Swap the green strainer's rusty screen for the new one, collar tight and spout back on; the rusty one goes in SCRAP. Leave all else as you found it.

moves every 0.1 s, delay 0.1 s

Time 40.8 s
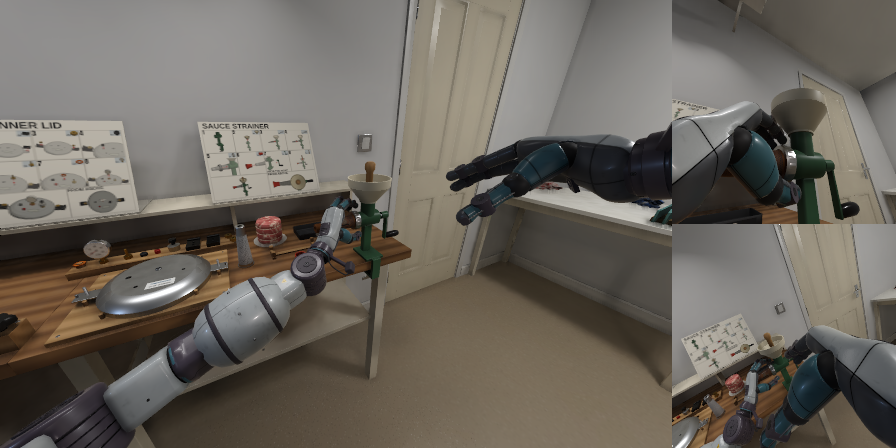C523 R552527334424555535533485593119t521487652i530630654m506630655e653590260 L514571414559523578518590460071t521488653i530397654m505397654e402612290 E496523

hold
hold
Li500501500
L500500500t500496500i500504500m501504500
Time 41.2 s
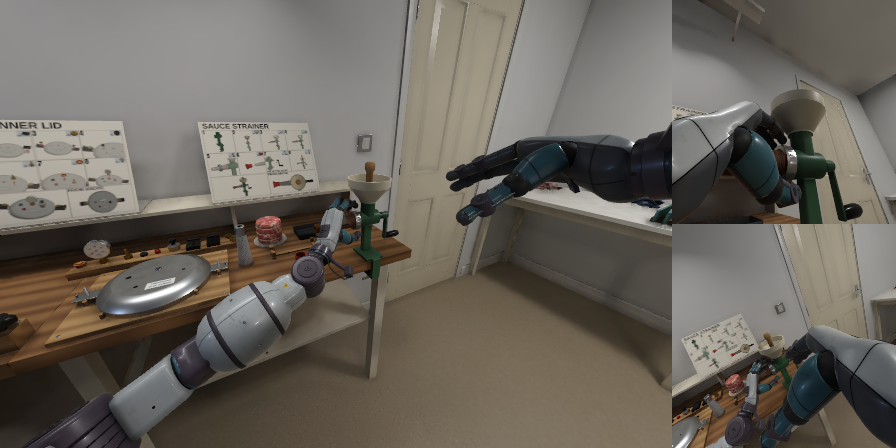C523 R552527334424555535533485593119t521487652i530630654m506630655e653590260 L514572415559520578517591463071t521488653i530397654m505397654e404615289 E496523

L500500500499500499500t500493500i500508500m501507500
Lt500490500i500510500m500510500
L500499500498500500500t500489500i500511500m500511500
L500499500498500500500t500490500i500511500m500511500
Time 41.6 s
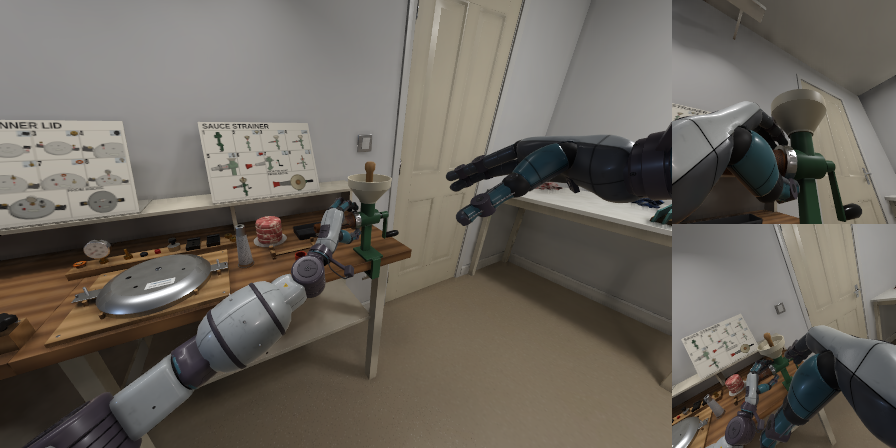C523 R552527334424555535533485593119t521487652i530630654m506630655e653590260 L514572414559520578518591462056t521481653i530405654m506405654e404615289 E496523

L499499500498500499500t500499500i500501500m500499500
L500500500496500498500t501490498i500504499m500499499
L500500501493500496500t502482497i500508498m500502498
L499499501487500494500t502481497i499511498m500505499e488478509
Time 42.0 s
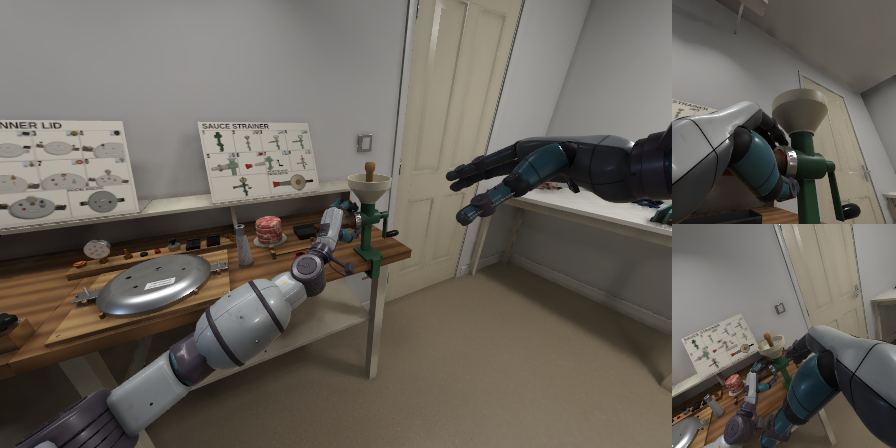C523 R552527334424555535533485593119t521487652i530630654m506630655e653590260 L514571415559523577520589458054t521480653i530406655m506406654e403613290 E496523

L499498501481500492500t502480497i499514498m500507499
L499497502475500489500m500508499e484461515
L499498502471500488500
L498499503469500487500
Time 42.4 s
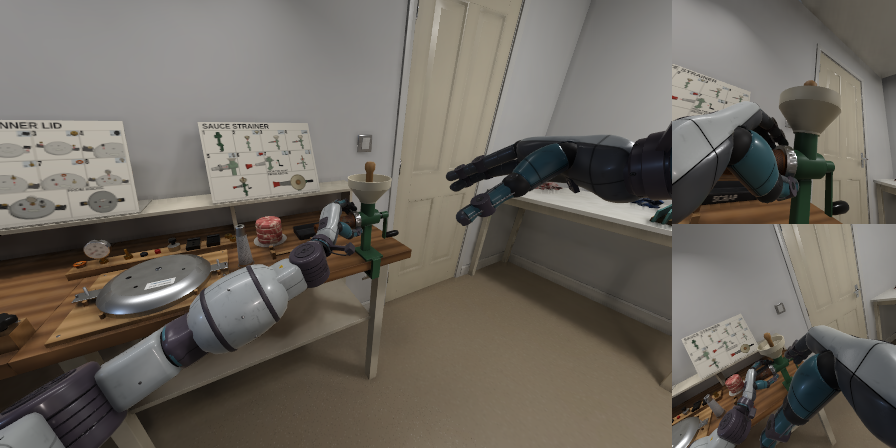C523 R552527334424555535533485593119t521487652i530630654m506630655e653590260 L513571415565537567533566432052t522479653i530407655m505408655e397599296 E496523

L499500503469501487500e492462514
L498500503469501487500
L498501504469500487500
L499502504468500487500e501470512
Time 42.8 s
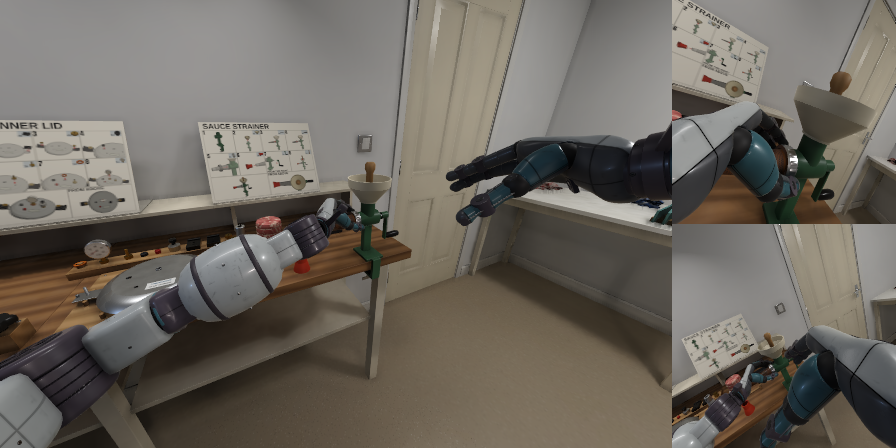C523 R552527334424555535533485593119t521487652i530630654m506630655e653590260 L513570415573546550541529414052t523479653i530406655m505407655e395588300 E496523

L499502504468501488500e503472511
L499503504469501488500t499481497e506477510
L499503504469500487500e509484509
L499504503469500487500e512488509
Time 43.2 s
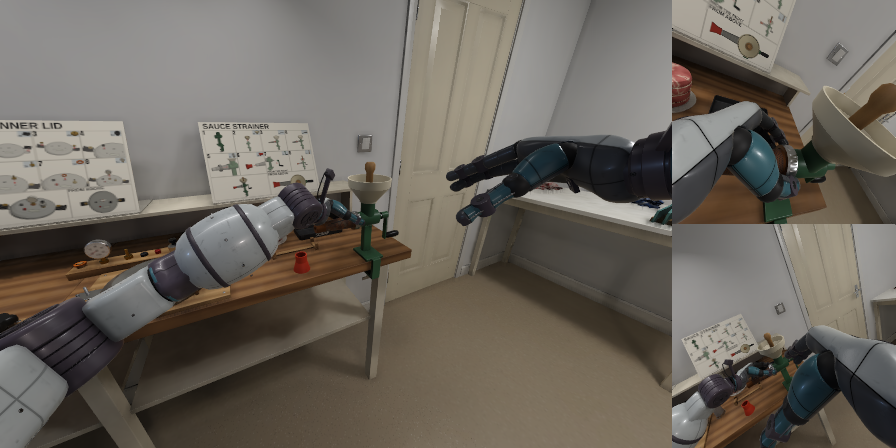C523 R552527334424555535533485593119t521487652i530630654m506630655e653590260 L512570416583548529542482411051t524479653i530406655m505408655e397578304 E496523

L499505503469500487500e515492509
L499505503469501487500t497481497m501506498e518494509
L500506503469501487500e521496510
L500506503469500487500e523497510
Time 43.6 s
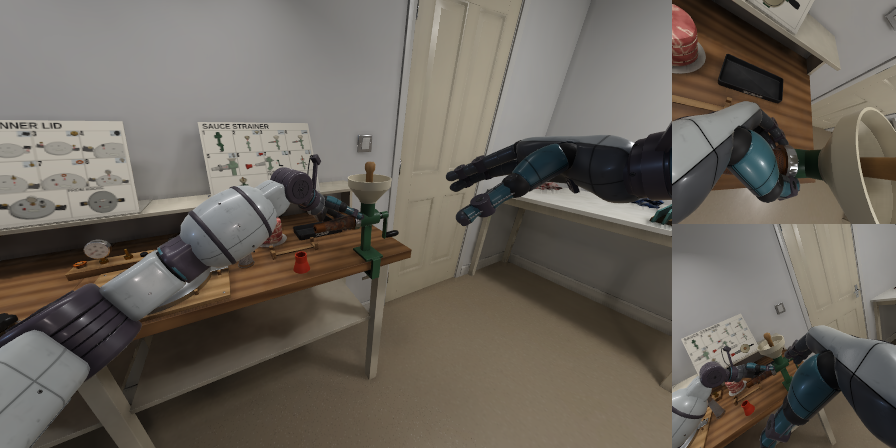C523 R552527334425555535533485593119t521487652i530630654m506630655e653590260 L512570417592538509533438429052t523479653i530406655m506408655e402574308 E496523

L500506502470500487500e523498509
L500506502470500487500
L500506501470500487500
L500506501473500489500
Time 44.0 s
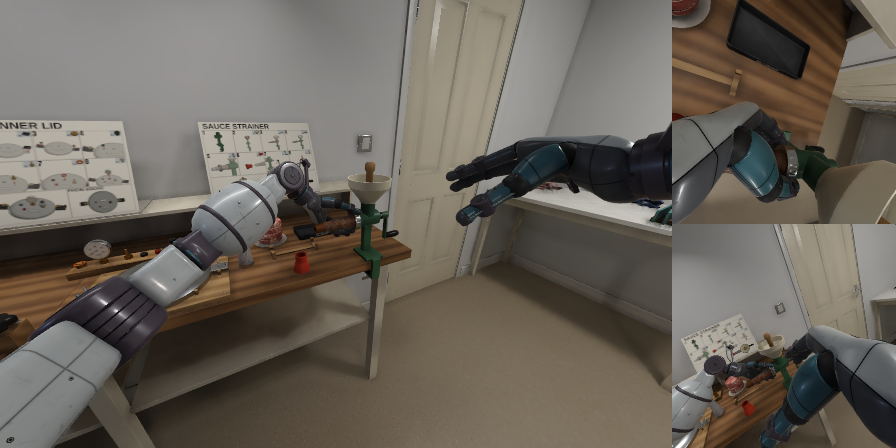C523 R552527334425555535533485593119t521487652i530630654m506630655e653590260 L512571417598517495515407467052t522480653i530407655m506408654e414573312 E496523

L500506500477501490500
L500505500483501493500
L501504500489500496500
L501503500495500498500
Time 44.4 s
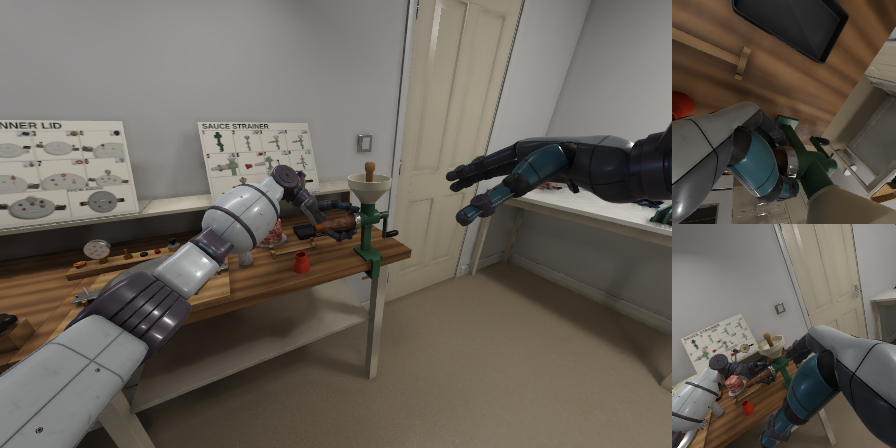C523 R552527334425555535533485593119t521487652i530630654m506630655e653590260 L512572417600505492504401490052t521481653i530408655m506409654e420573314 E496523

hold
hold
Lt500485498i500509498m500503499
L500502499501500501500t500495500i500503500m500501500
Lt500501500i500499500m500499500
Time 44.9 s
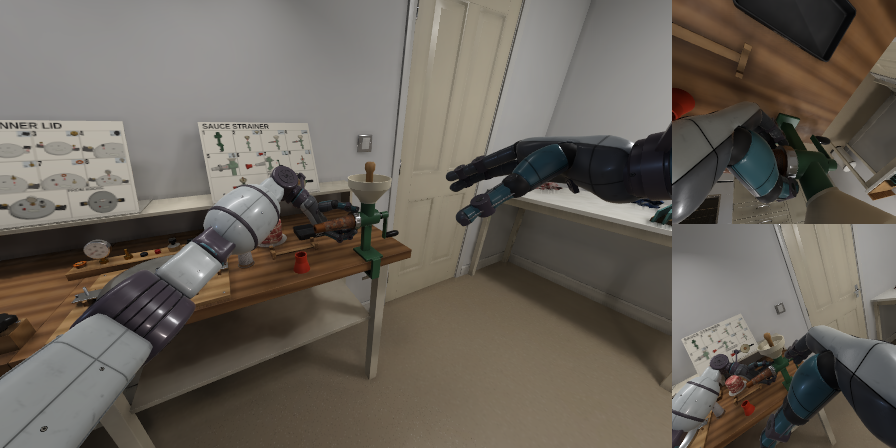C523 R552527334424555535533485593119t521487652i530630654m506630655e653590260 L512572417600503492502400493052t521481653i530408655m506409654e422573314 E496523

L501501500502500502500
L501501500506500503500t499500500i500499500m500499500
L501500500510499505500t499500500i500499500m500498500
L500499500516499507500t499502500i500497500m500496500
